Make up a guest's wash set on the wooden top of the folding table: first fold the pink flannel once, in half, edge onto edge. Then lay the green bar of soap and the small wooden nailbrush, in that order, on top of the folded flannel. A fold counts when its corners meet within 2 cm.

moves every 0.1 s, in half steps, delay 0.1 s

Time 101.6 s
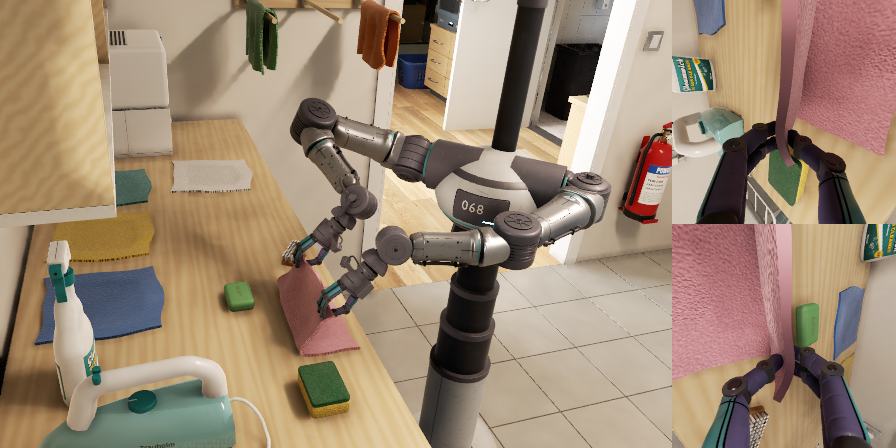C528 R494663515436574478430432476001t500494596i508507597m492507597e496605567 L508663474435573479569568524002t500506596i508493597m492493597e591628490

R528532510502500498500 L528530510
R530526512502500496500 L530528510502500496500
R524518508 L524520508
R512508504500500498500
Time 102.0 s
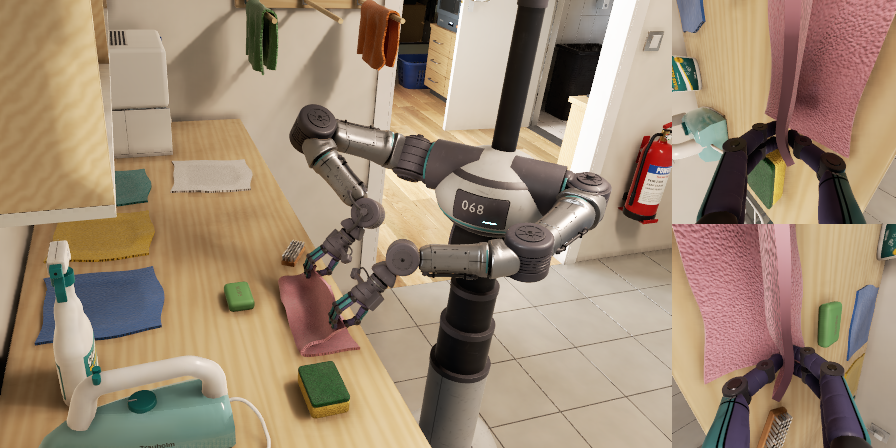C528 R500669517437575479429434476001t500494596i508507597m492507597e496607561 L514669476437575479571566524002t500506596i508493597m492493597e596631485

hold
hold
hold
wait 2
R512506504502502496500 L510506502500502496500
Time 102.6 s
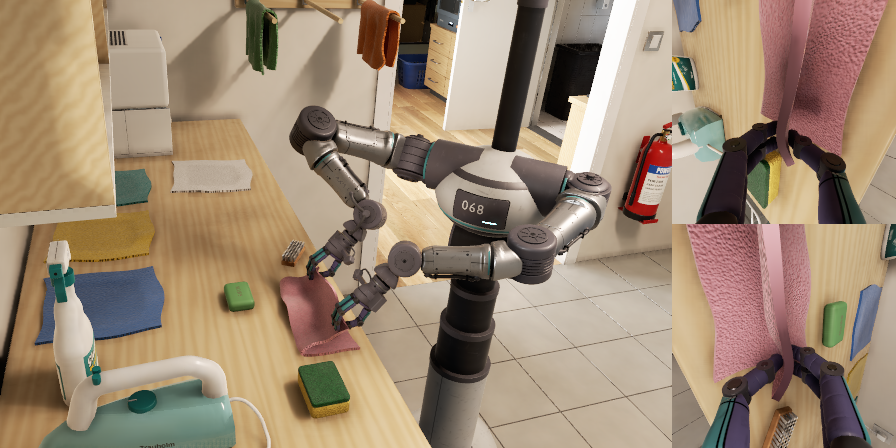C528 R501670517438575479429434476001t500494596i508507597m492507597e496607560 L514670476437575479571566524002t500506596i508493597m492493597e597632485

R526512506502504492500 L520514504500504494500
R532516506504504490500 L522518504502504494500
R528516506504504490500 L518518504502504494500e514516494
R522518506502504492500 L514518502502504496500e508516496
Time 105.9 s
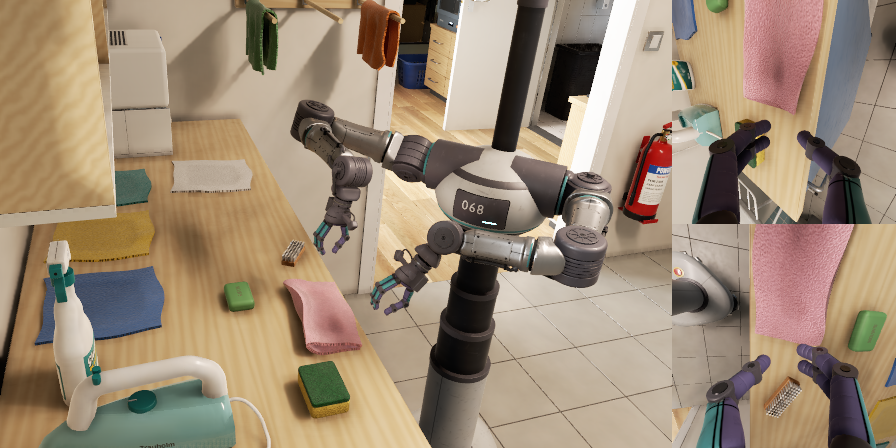C528 R507656522480597489417477449022t500483596i508516597m492516597e495608578 L534659480441579483576561522021t500517596i508484597m492484597e613626474

R462478496508466488500 L546462482
R464480496508468490500 L540466484e540490490
R470484496508474492500 L536470486
R478488496506480494500 L530476488
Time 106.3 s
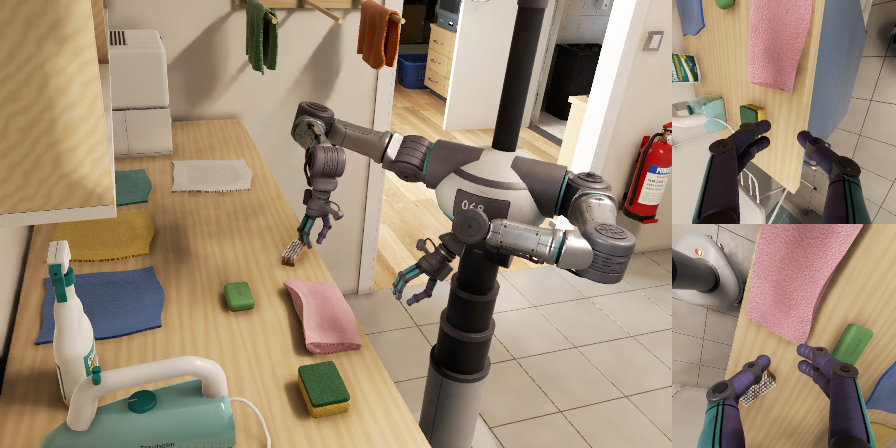C528 R499652522490599491430487430022t500483596i508516597m492516597e495610581 L543652476441579483576561522021t500517596i508484597m492484597e622621471

R488492498502488496500 L518486492
hold
hold
L500500500
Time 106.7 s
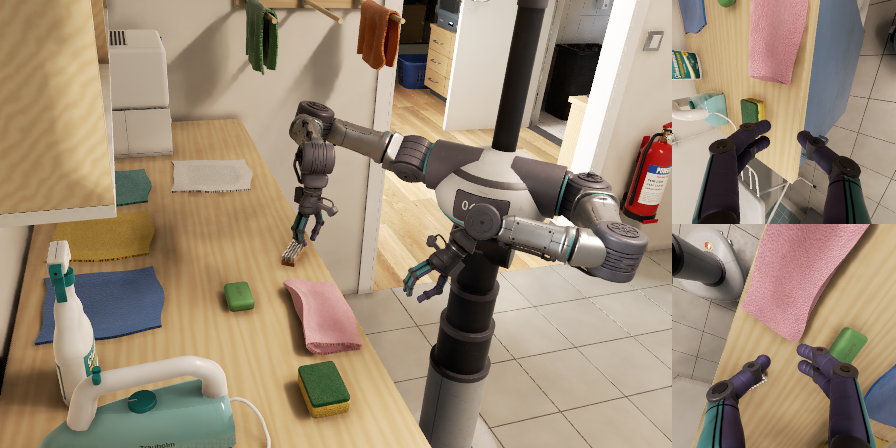C528 R497650521494600492435490425022t500483596i508516597m492516597e495609580 L547649475441579483576561522021t500517596i508484597m492484597e626620471

R498500500500502500500t500499500i500501500m500501500
R478504492502510500500t500495500i500505500m500505500
R456508482504520498500t500492500i500508500m500508500
R436512474504528496500t500489500i500511500m500511500
R426518468504534494500t500489500i500512500m500512500
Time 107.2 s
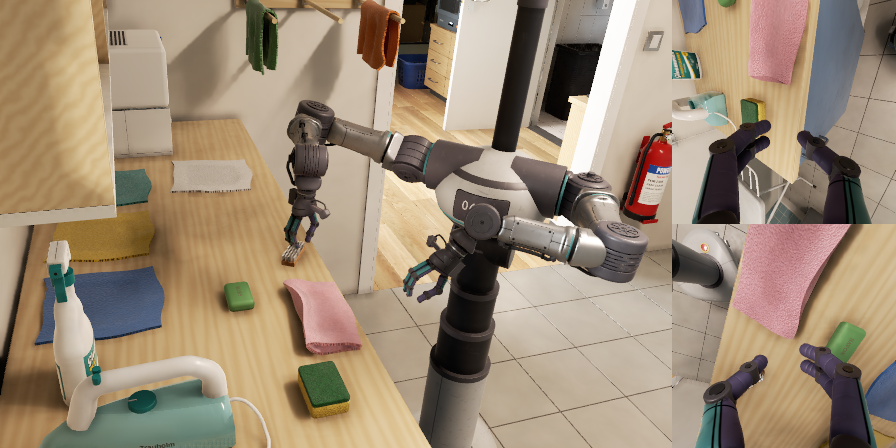C528 R492651520494600494429492430029t500479596i508519597m492520597e495608578 L547649475441579483576561522021t500517596i508484597m492484597e626620471

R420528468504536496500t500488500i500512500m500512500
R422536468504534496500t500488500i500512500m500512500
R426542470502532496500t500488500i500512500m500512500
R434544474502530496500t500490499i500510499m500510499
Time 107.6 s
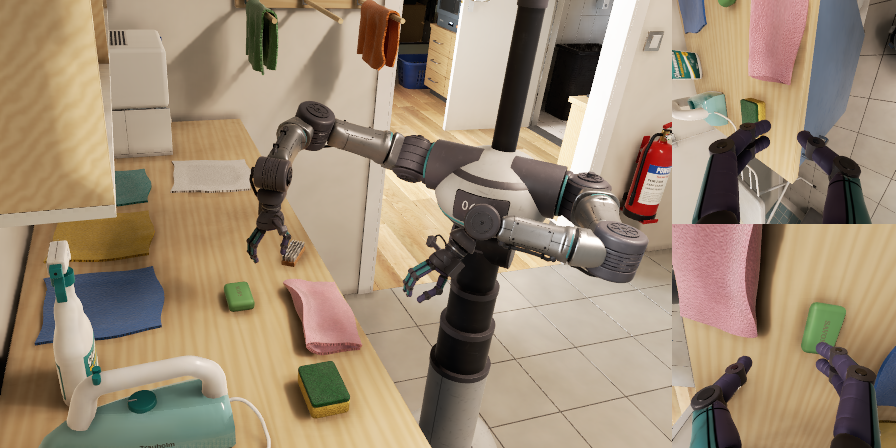C528 R476657513497600498414497450056t500466596i508533598m492533597e495607566 L547649475441579483576561522021t500517596i508484597m492484597e626620471

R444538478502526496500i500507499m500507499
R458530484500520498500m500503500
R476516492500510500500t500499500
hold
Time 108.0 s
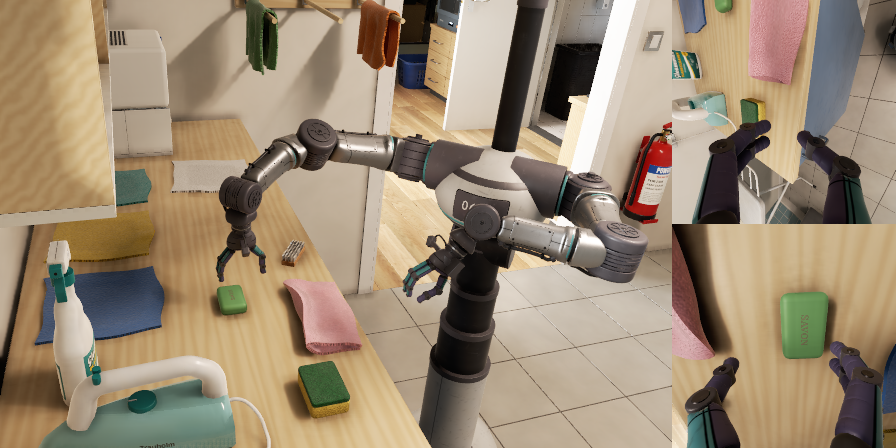C528 R464665508500600500406500467075t500457596i508543597m492543596e497613552 L547649475441579483576561522021t500517596i508484597m492484597e626620471

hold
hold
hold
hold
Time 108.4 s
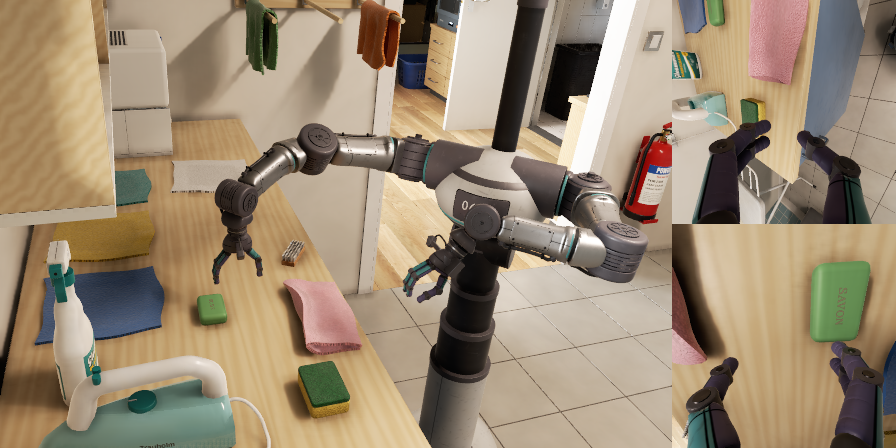C528 R463666508500600500405500468076t500456596i508543597m492543597e497613551 L547649475441579483576561522021t500517596i508484597m492484597e626620471

R498500498502488502500t500497500i500503500m500503500
R496500494502474504500t500494500i500506500m500506500
R494498490504462508500
R494498488504454510500
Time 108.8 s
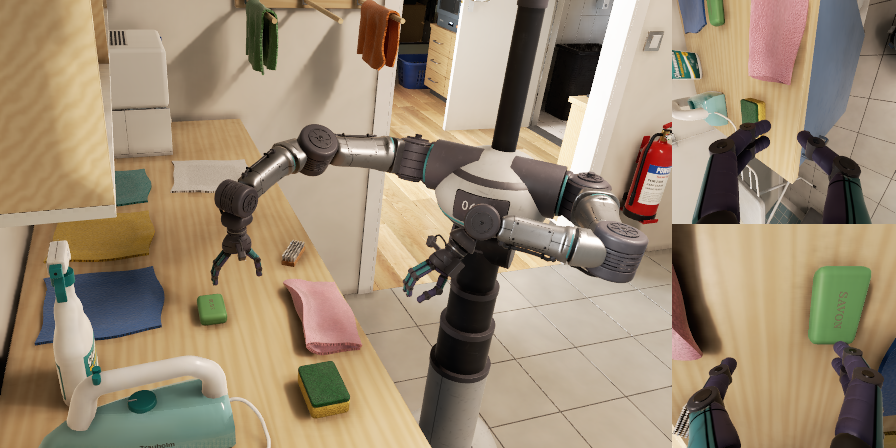C528 R462666507498600501409499459082t500453596i508546597m492546597e497614550 L547649475441579483576561522021t500517596i508484597m492484597e626620471

R492500488506448510500m500501500
R492500488506448512500
R492498486506448512500
R492498488504448510500e500506498
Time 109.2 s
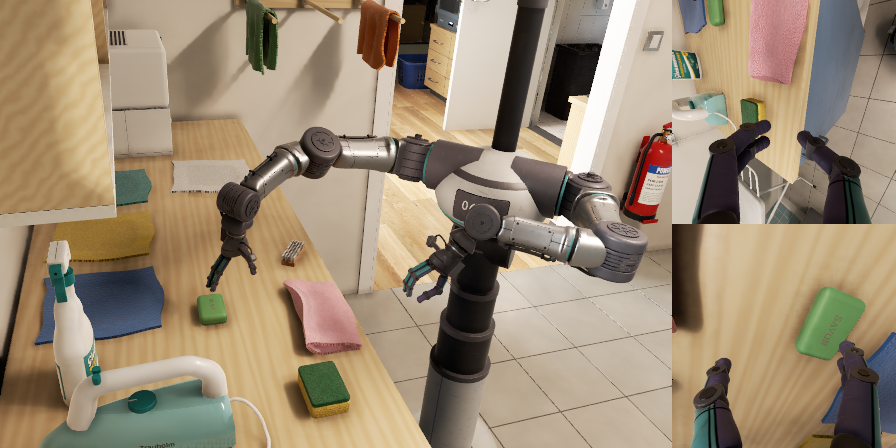C528 R461666505490599503429495430083t500450596i508549597m492549597e499614547 L547649475441579483576561522021t500517596i508484597m492484597e626620471

R492500488504448510500
R492500488506448512500
R492498488506448512500
R492498488506448510500
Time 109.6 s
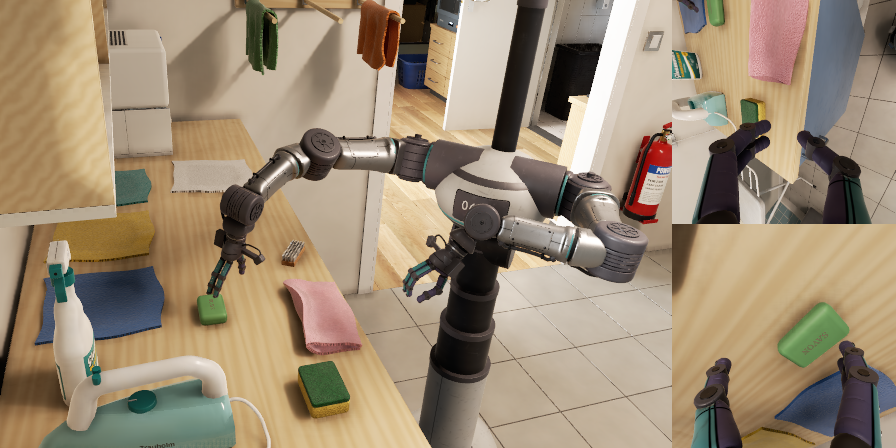C528 R459666502482598501457493410083t500450596i508549597m492549597e499614546 L547649475441579483576561522021t500517596i508484597m492484597e626620471

R492500490506448510500
R492500488504448510500
R492498488504448510500
R492498490504452510500
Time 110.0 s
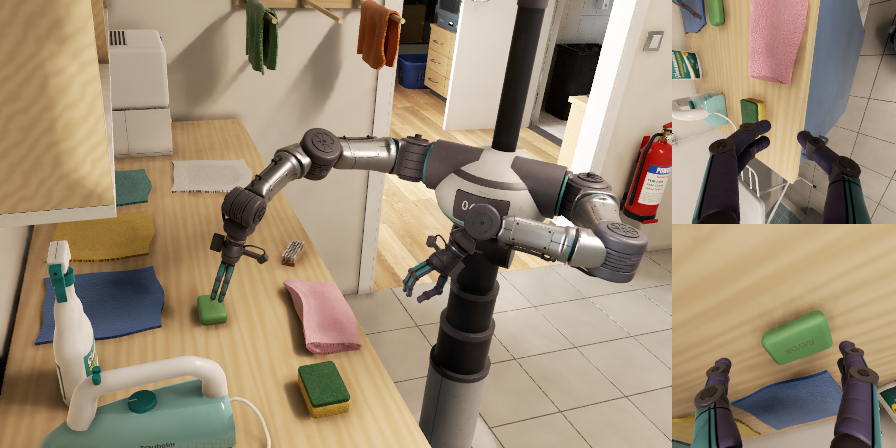C528 R457666499474597496499496400083t500450596i508549597m492549597e499614546 L547649475441579483576561522021t500517596i508484597m492484597e626620471

R494500492504462510500
R496500494504472506500
R498498496502484504500
hold
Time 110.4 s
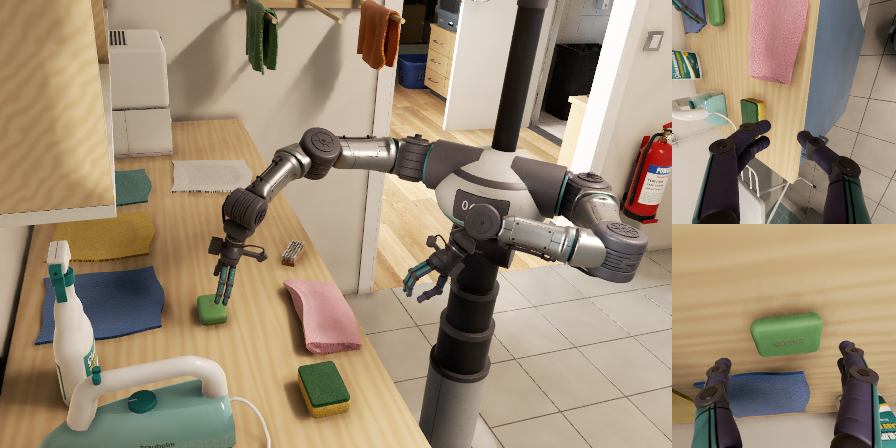C528 R455666497470595491528500404083t500450596i508549597m492549597e499614547 L547649475441579483576561522021t500517596i508484597m492484597e626620471

hold
hold
R490516496
R480532492498500504500
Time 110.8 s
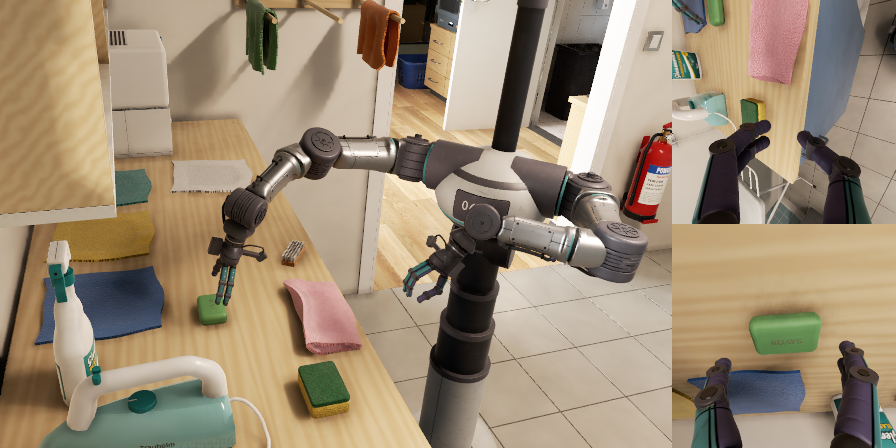C528 R455666497469595490531500405083t500450596i508549597m492549597e499614547 L547649475441579483576561522021t500517596i508484597m492484597e626620471

R480540492
R488540496
R494538498
R498534498
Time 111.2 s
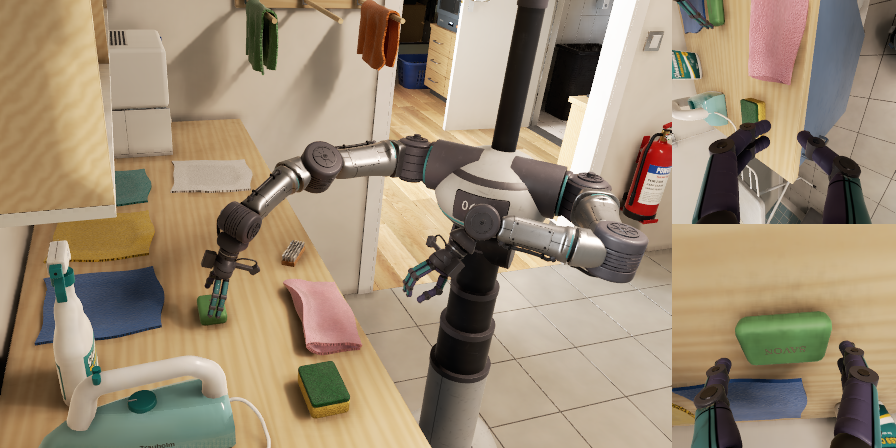C528 R451673496468594490531500405083t500450596i508549597m492549597e500621542 L547649475441579483576561522021t500517596i508484597m492484597e626620471

R500522500
hold
hold
R500500500
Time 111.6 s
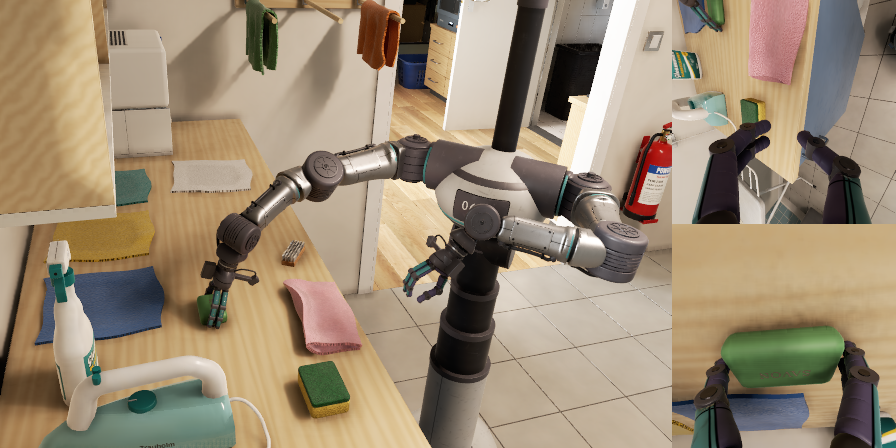C528 R451678496468594489531500405083t500450596i508550596m492549597e501624540 L547649475441579483576561522021t500517596i508484597m492484597e626620471

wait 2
Rm500498500
Rm500495500
hold
Rm500496500
Rm500495500
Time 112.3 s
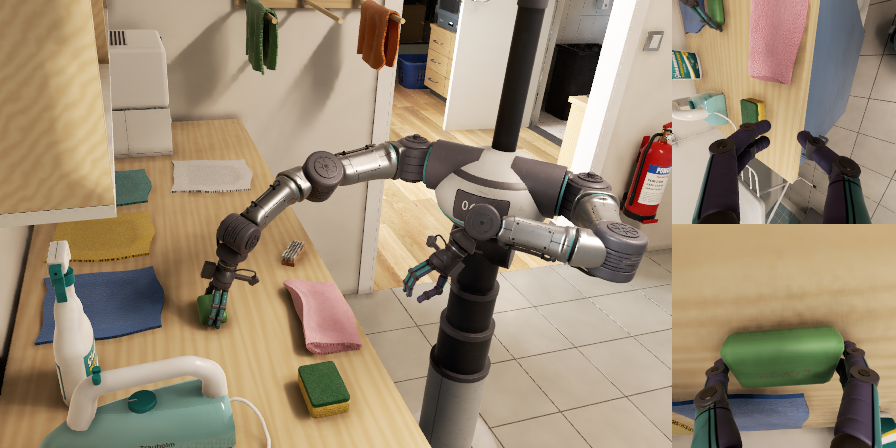C528 R451678495468594489531500405083t500450596i508550596m492544597e501624540 L547649475441579483576561522021t500517596i508484597m492484597e626620471

Rm500495500
Rt500505502i500496502m500498501
Rt500513504i500491503m500493502
Rt500520505i500486504m500488503
Rt500520504i500485504m500484502
Ri500485503m500483502
Rm500482502
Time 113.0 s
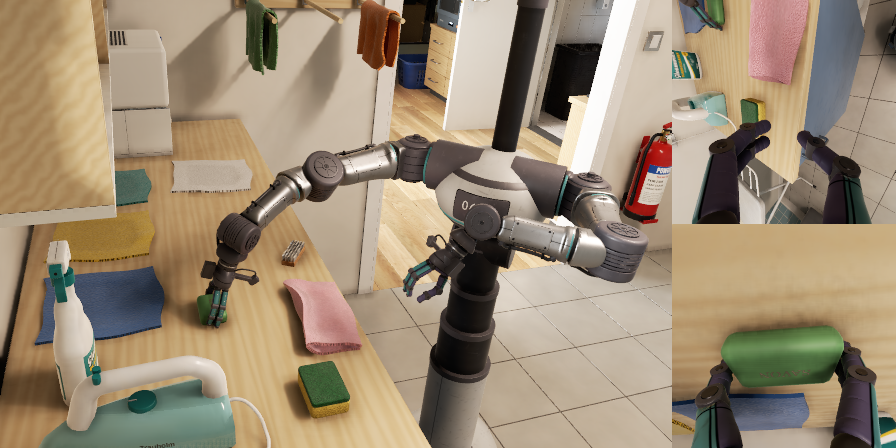C528 R451678496468594489531500405078t500454597i508545598m492543597e501624540 L547649475441579483576561522021t500517596i508484597m492484597e626620471

hold
Ri500489503
hold
R500496500
R500472500
R504442500
R522424498e488448530
R546422494
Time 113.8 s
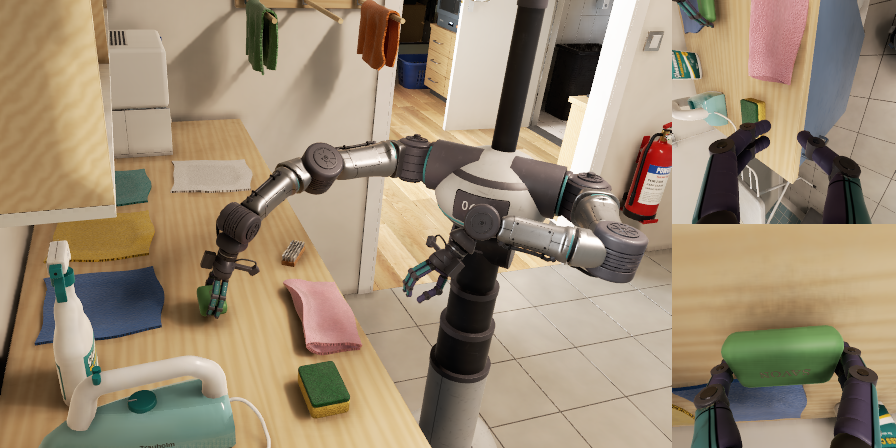C528 R452670495468594490531500405078t500455597i508546598m492543597e500620542 L547649475441579483576561522021t500517596i508484597m492484597e626620471

R574444488500502500500
R596470486
R606488485500502500500
R608494485500502500500e506474504
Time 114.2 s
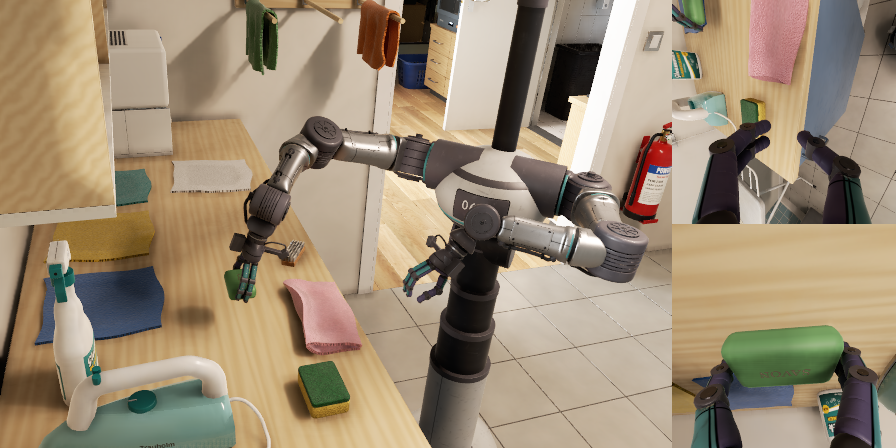C528 R468660493467594490530500405078t500455597i508546598m492543597e499609548 L547649475441579483576561522021t500517596i508484597m492484597e626620471

R608498483500502500500
R606500483500502500500
R606502485
R604506485500502500500
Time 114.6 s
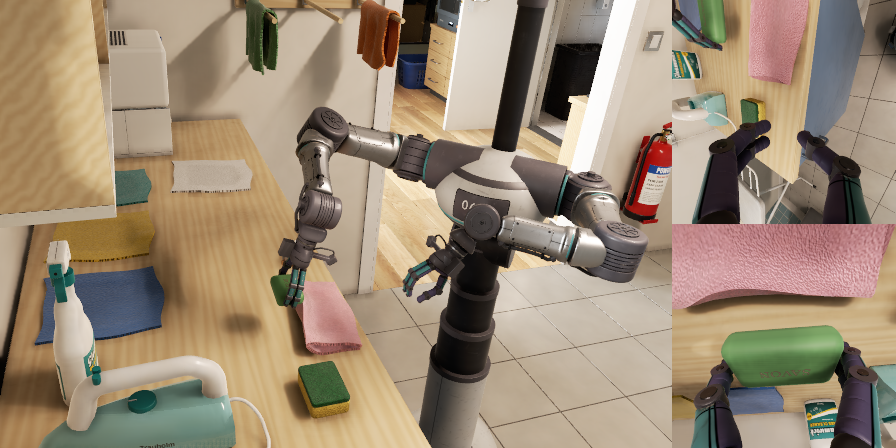C528 R491660489467594490528500404078t500455597i508545598m492543597e501603547 L547649475441579483576561522021t500517596i508484597m492484597e626620471

R594524486e522500462
R576542490500502498500
R544550494
R516548498
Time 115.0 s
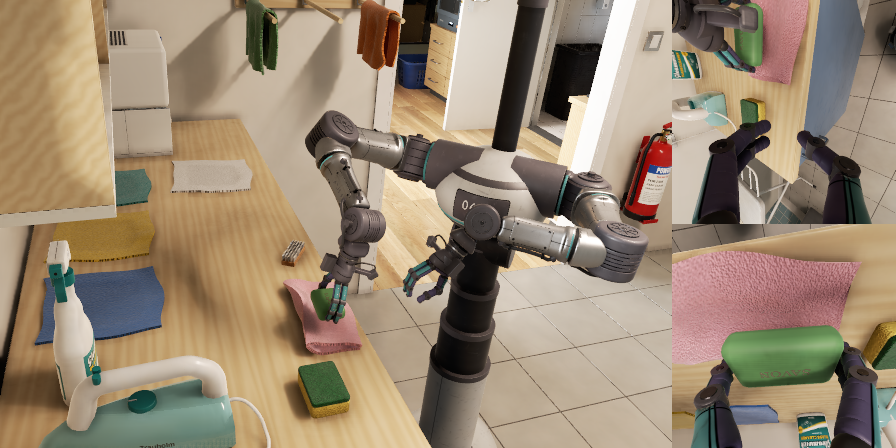C528 R509667487467594491527500404078t500455597i508545598m492543597e506602539 L547649475441579483576561522021t500517596i508484597m492484597e626620471

R502542500
R500532502t500516503i500488503m500481502
R500518502
hold
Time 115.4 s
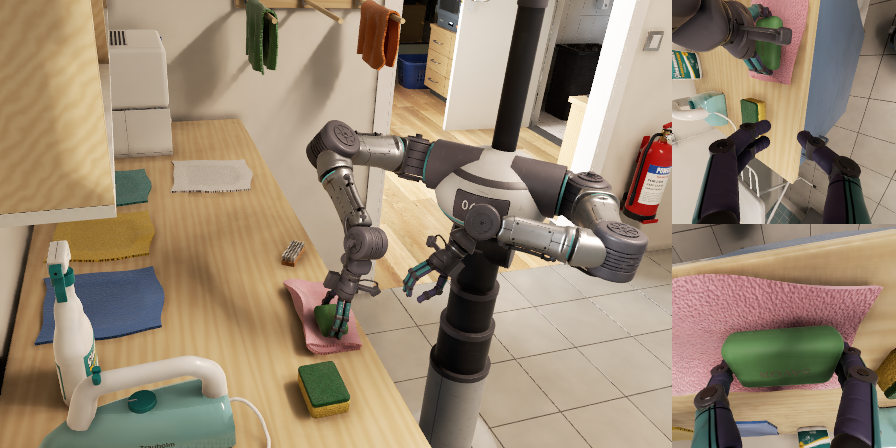C528 R510674487467594491527500404078t500455597i508545598m492543597e507606536 L547649475441579483576561522021t500517596i508484597m492484597e626620471

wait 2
R500498500
Rt500508502i500494502m500490502
Rt500500501i500500501m500500501
Rt500499500i500501500m500501500
hold
Rt500501501i500499501m500501500
Rt500501501
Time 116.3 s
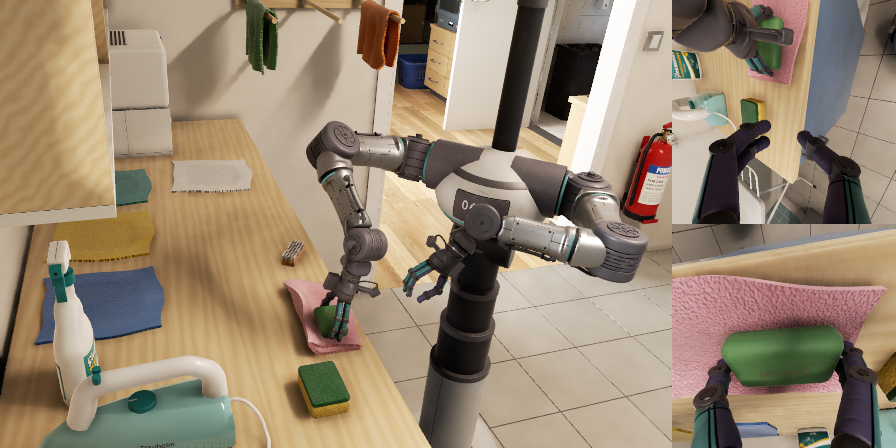C528 R510675487467594491527500404083t500451596i508548597m492545597e507607536 L547649475441579483576561522021t500517596i508484597m492484597e626620471

Ri500498501m500501500
hold
Ri500496501
Rt500503501i500496501
R500484500
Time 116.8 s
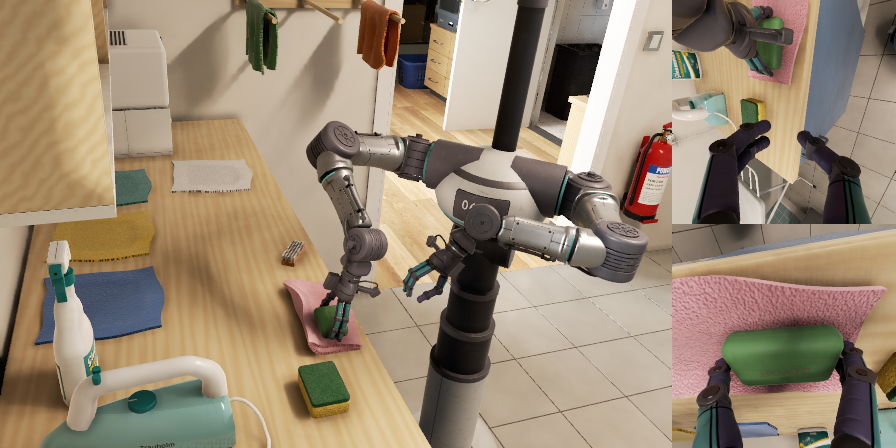C528 R510675487467594491527500404083t500450596i508549597m492546597e507606536 L547649475441579483576561522021t500517596i508484597m492484597e626620471

R500454500i500496501
R496436516502494498500i500498501
R486434542504482496500t500499500i500502500m500503500e472470564
R476448570506468492500t500498499i500503499e458484592
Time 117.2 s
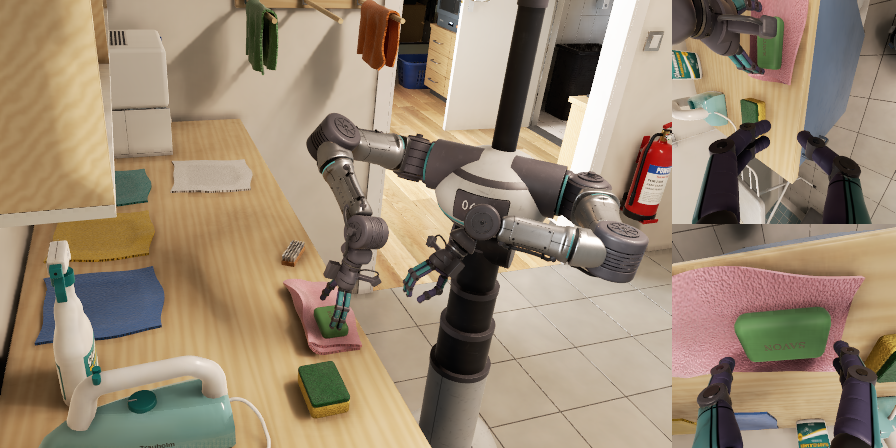C528 R509667488468594491529500404081t500453597i508545598m492546597e507602539 L547649475441579483576561522021t500517596i508484597m492484597e626620471

R468470590506460488500t500498499i500503499e453502614
R467488602508456486500t500498499m500501500e457522624
R467496604508454488500
R467500604510452488500
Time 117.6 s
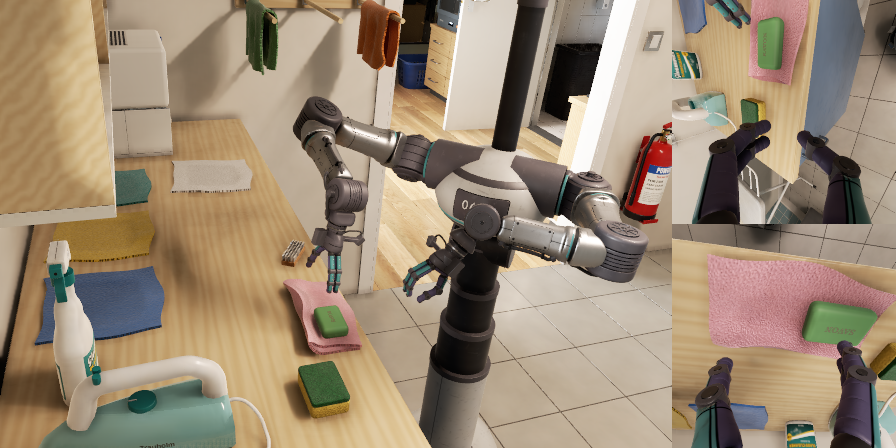C528 R503660505478597488553501415083t500451596i508548597m492549597e497602562 L547649475441579483576561522021t500517596i508484597m492484597e626620471

R467504604512452488500
R469510604512452490500
R469514602512452492500
R468518600514454492500
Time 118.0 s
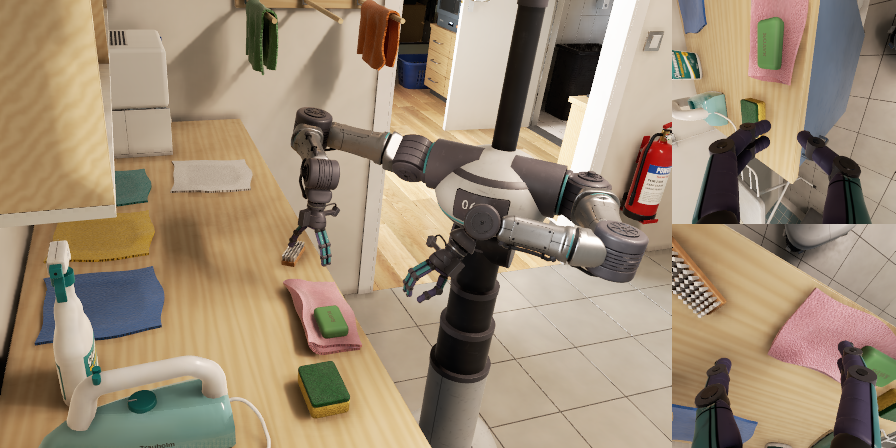C528 R497661527491599489579501439083t500450596i508549597m492549597e495617587 L547649475441579483576561522021t500517596i508484597m492484597e626620471

R468522600516454492500
R472520592514460494500e540560552
R476516574510468496500e532522544
R484510550508478498500e520504530
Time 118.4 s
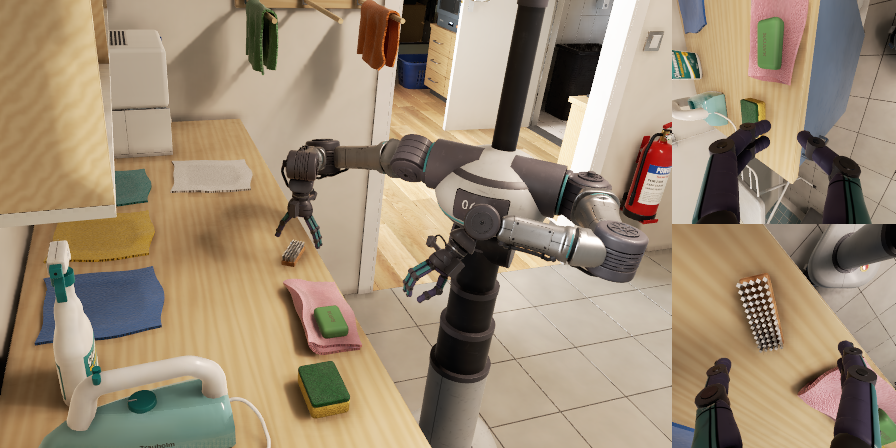C528 R490665548499600497595500467083t500450596i508549597m492549597e503638601 L547649475441579483576561522021t500517596i508484597m492484597e626620471

R492504522504488498500e508500512
R498500504
hold
hold
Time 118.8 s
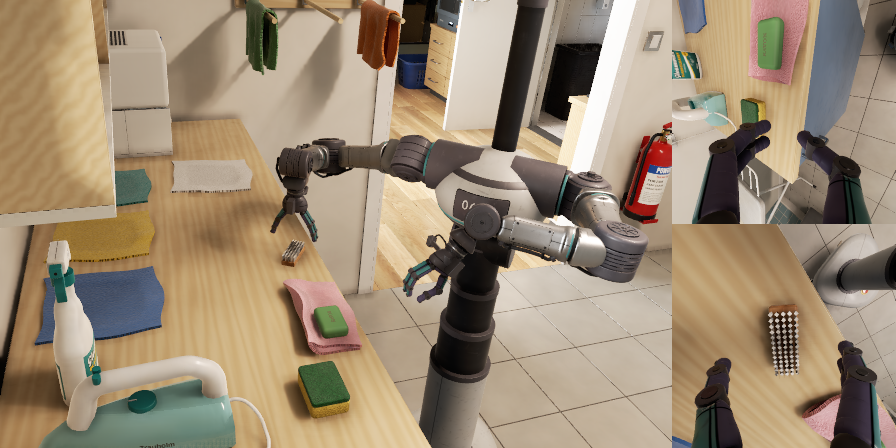C528 R488666554500600500597500478083t500450596i508549597m492549597e506638605 L547649475441579483576561522021t500517596i508484597m492484597e626620471

R500518496500502500500t500504500i500497500m500496500
R498534492500504500500t500507500i500494500m500493500e498486504
R498540492t500510500i500491500m500490500
R500538496t500506501i500499500m500499500
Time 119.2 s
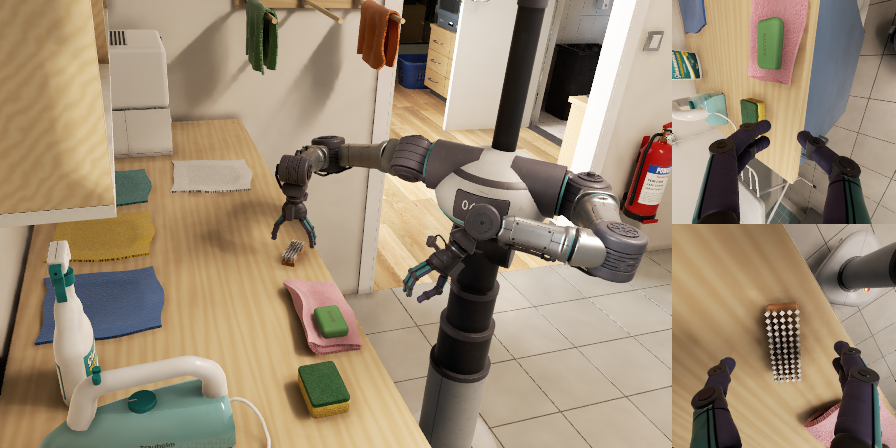C528 R488671553500600500597500476078t500455596i508544597m492544597e506637605 L547649475441579483576561522021t500517596i508484597m492484597e626620471

R500538498t500507502i500496501m500496501
R500534500t500498499i500500499m500499499
R500520500t500501499i500497499m500497499
Rt500501499i500498499m500498499
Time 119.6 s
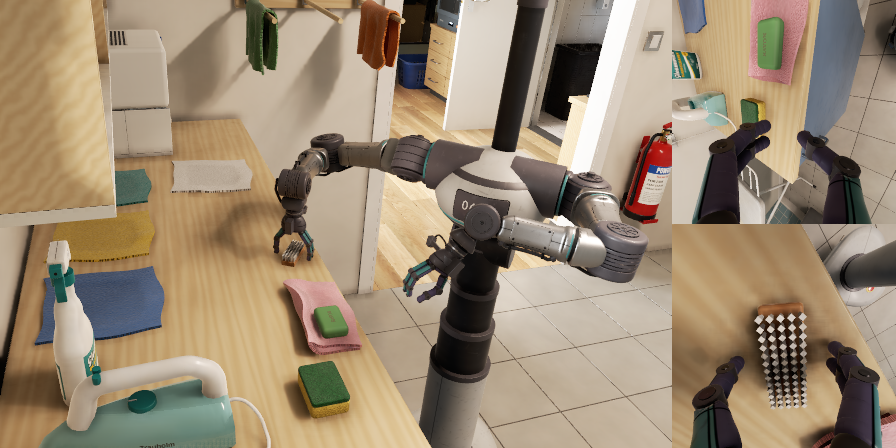C528 R488678553500600500597500476069t500460597i508540597m492540597e506636606 L547649475441579483576561522021t500517596i508484597m492484597e626620471

Rt500501500i500499500m500499500
Rt500509501i500493501m500493501
Rt500501500i500497500m500497500
Rt500502500i500496500m500496500
Rt500500499i500497499m500497499
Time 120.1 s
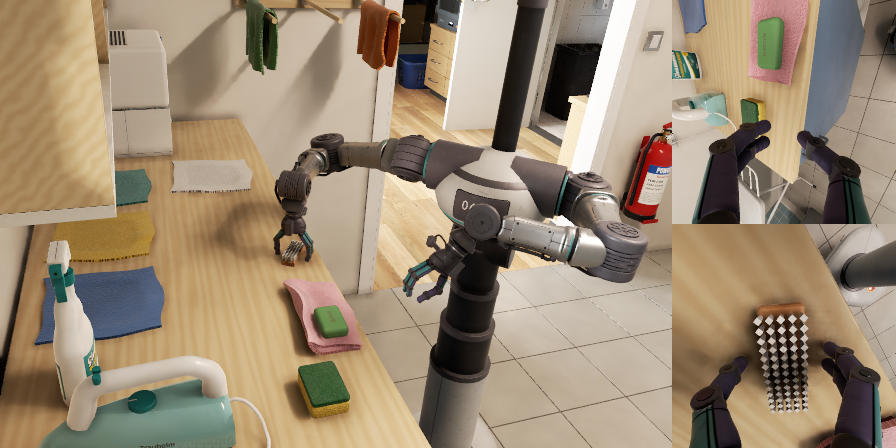C528 R488679553500600500597500476061t500464597i508537597m492536597e506636606 L547649475441579483576561522021t500517596i508484597m492484597e626620471

Ri500496500m500496500
Rt500503500i500496500m500495500
Rt500504500i500495500m500495500
Ri500495500m500495500
Rt500503500i500495500m500495500
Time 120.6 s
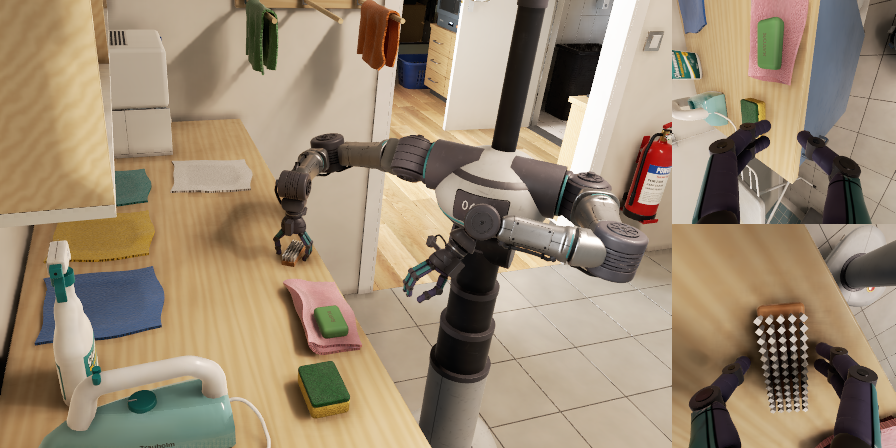C528 R488679553500600500597500476051t500467596i508530597m492529597e506636606 L547649475441579483576561522021t500517596i508484597m492484597e626620471

Rt500503500i500495500m500495500
Rt500503500i500495500m500495500
Rt500503500i500495500m500495500
Rt500504500i500495500m500495500
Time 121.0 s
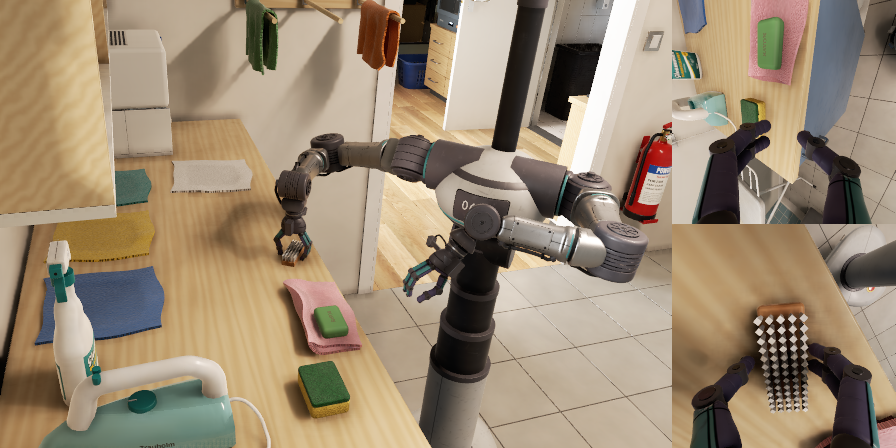C528 R488679553500600500597500476044t500470596i508525597m492524597e506636606 L547649475441579483576561522021t500517596i508484597m492484597e626620471

Rt500504500i500495500m500495500
Rt500505500i500495500m500495500
Rt500505500i500495500m500495500
Rt500505500i500495500m500495500
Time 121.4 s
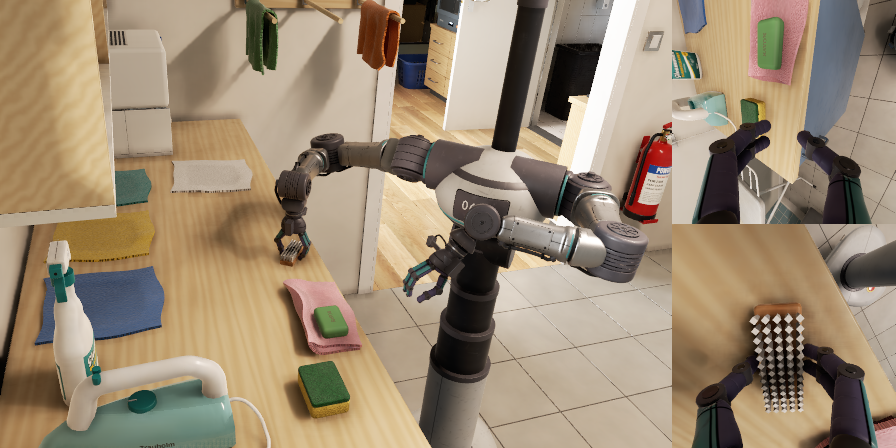C528 R488679553500600500597500476033t500475596i508519597m492518597e506636606 L547649475441579483576561522021t500517596i508484597m492484597e626620471

Rt500505500i500495500m500495500
Rt500504499i500497499m500497499
Rt500511497i500493497m500493497
Rt500517495i500488496m500488496
Rt500518494i500487495m500487495
Rt500518494i500487496m500486496
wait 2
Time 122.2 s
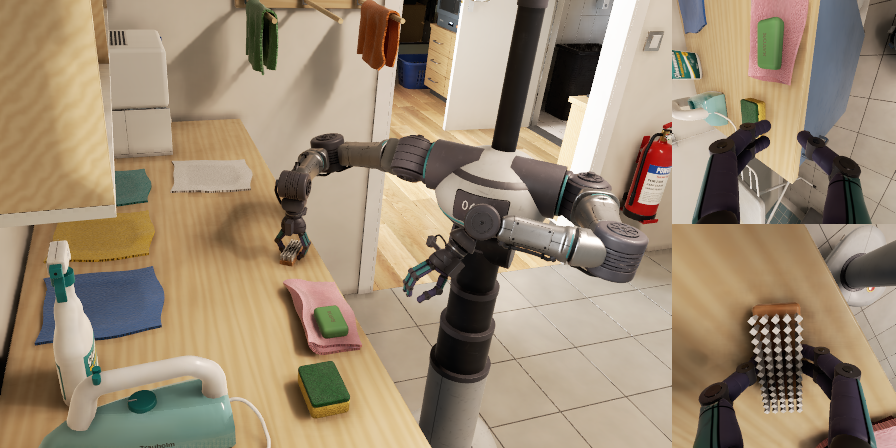C528 R488679553500600500597500476027t500478596i508517596m492516597e506636606 L547649475441579483576561522021t500517596i508484597m492484597e626620471

R500470500m500486495
R502440498500502500500
R506426484500510502500
R512428468500518502500
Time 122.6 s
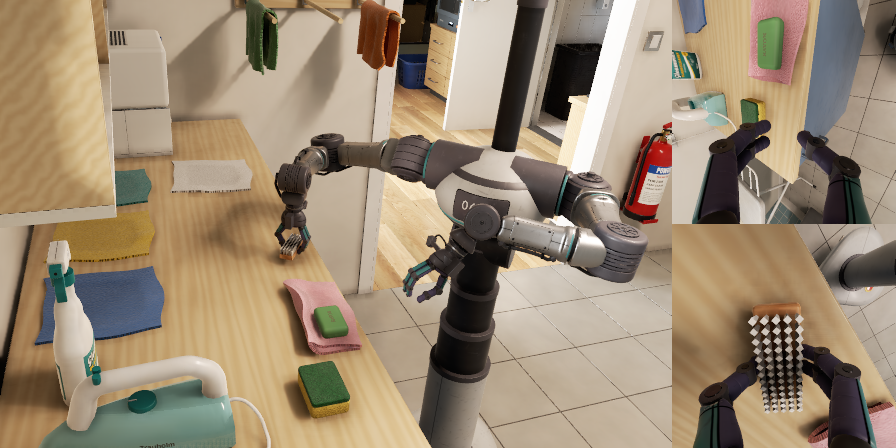C528 R488673553500600500597500475027t500478596i508517597m492516597e505636605 L547649475441579483576561522021t500517596i508484597m492484597e626620471

R518448450500534500500
R522470436500550498500
R526486426500556500500
R528494422500558500500
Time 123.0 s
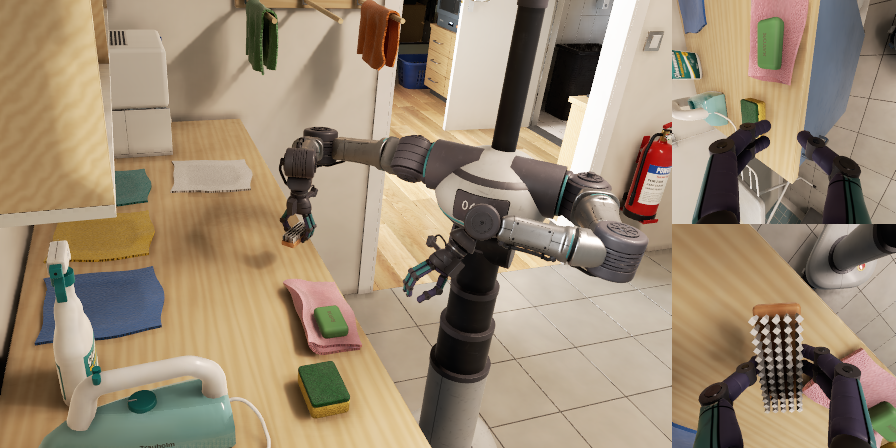C528 R491662545500600500591500458027t500478596i508517597m492516597e499628597 L547649475441579483576561522021t500517596i508484597m492484597e626620471

R528498422500558500500
R528500422500558500500
R528502422498558500500
R528508424498556500500
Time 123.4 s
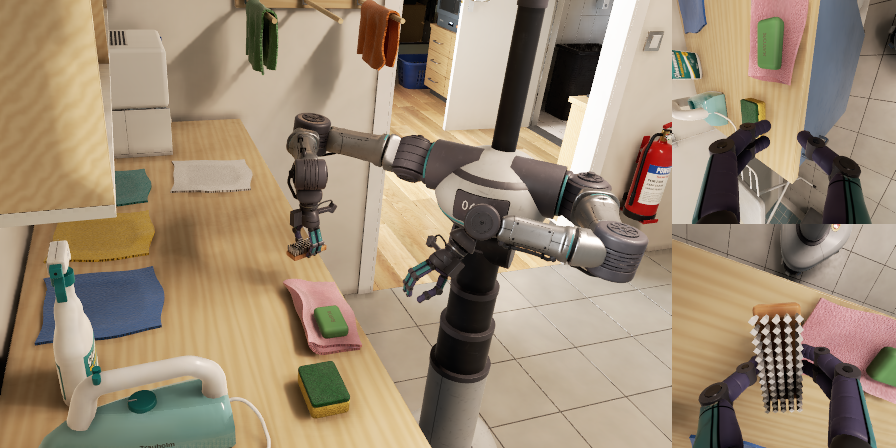C528 R497661526500600501562501421027t500478596i508517597m492516597e494616582 L547649475441579483576561522021t500517596i508484597m492484597e626620471

R524522434500548500500
R520538448500538500500
R510548472498522500500
R504550492
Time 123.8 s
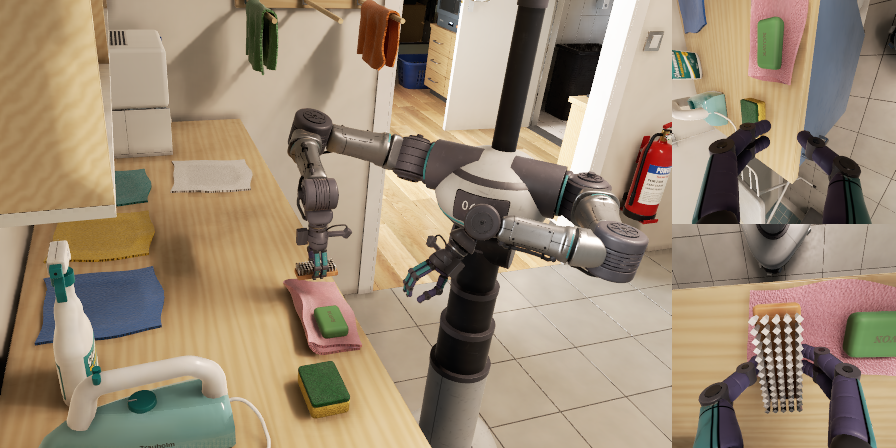C528 R502666512500600501531500405027t500478596i508517597m492516597e494610566 L547649475441579483576561522021t500517596i508484597m492484597e626620471

R500544500500502500500
R500534500
R500518500
hold
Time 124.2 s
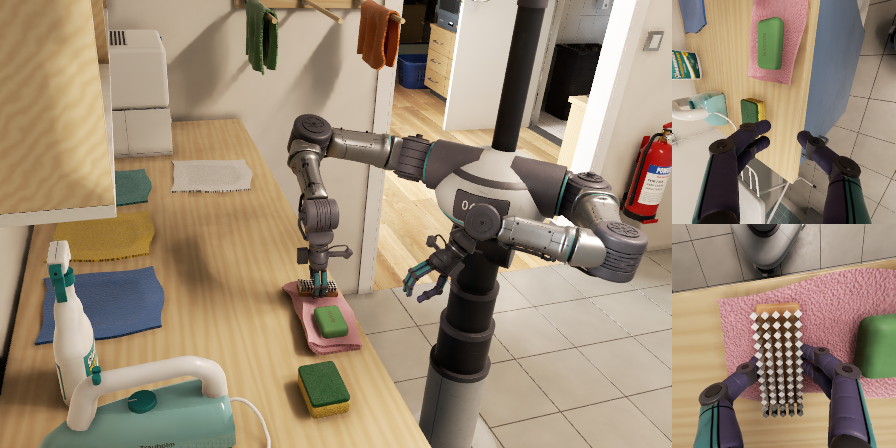C528 R502675511500600500527500404027t500478596i508517597m492516596e494613562 L547649475441579483576561522021t500517596i508484597m492484597e626620471

hold
hold
hold
hold
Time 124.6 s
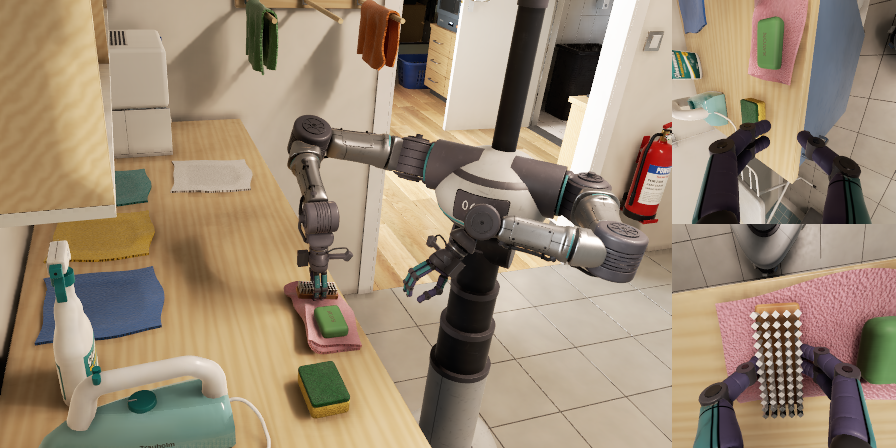C528 R503676511500600500527500404027t500478596i508517597m492516596e494613562 L547649475441579483576561522021t500517596i508484597m492484597e626620471

hold
hold
hold
hold
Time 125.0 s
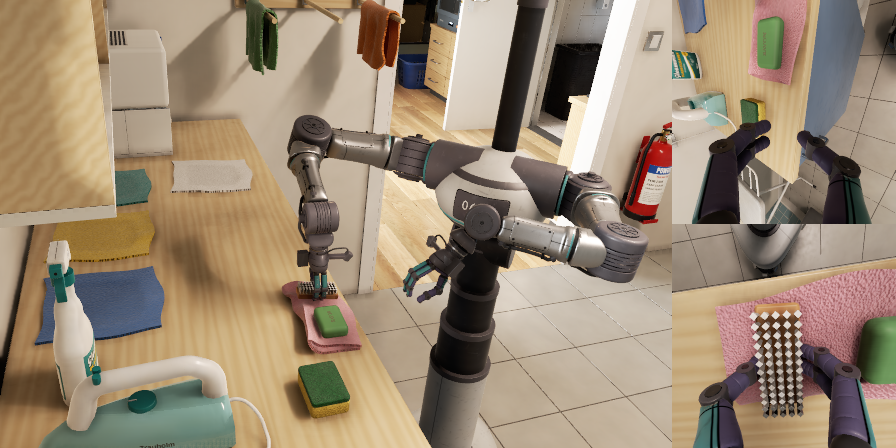C528 R502676511500600500527500404027t500478596i508517597m492516596e494613562 L547649475441579483576561522021t500517596i508484597m492484597e626620471

hold
hold
hold
hold
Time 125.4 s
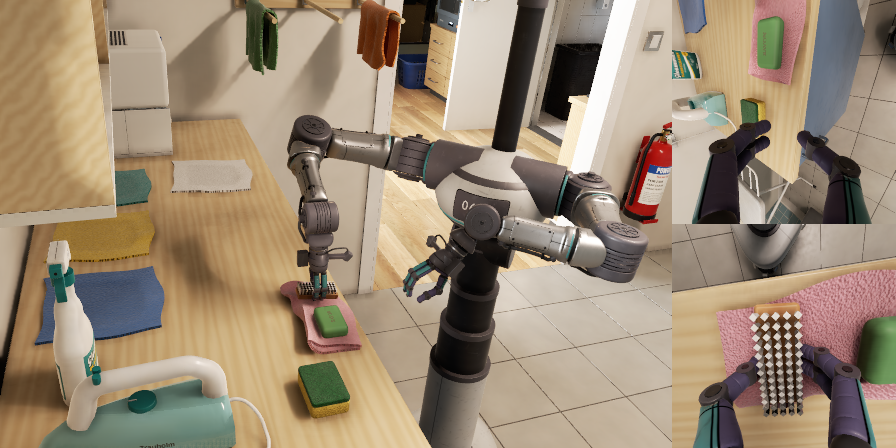C528 R502676511500600500527500404027t500478596i508517597m492516596e494613562 L547649475441579483576561522021t500517596i508484597m492484597e626620471

Rt500512497i500490497m500490497
Rt500504499i500497499m500497499
Rt500499500i500501500m500501500
hold
